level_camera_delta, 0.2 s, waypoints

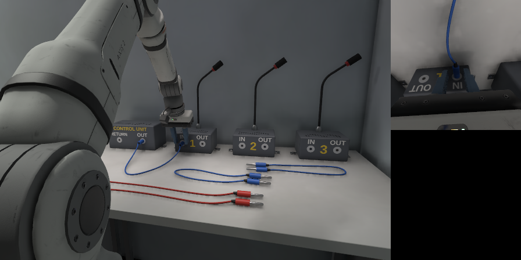R -62 232 873, 9 94 33, -96 0 27, 32. Camera 288, -1 22 98, 100 3 0

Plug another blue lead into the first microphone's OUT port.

R500470481500504500500
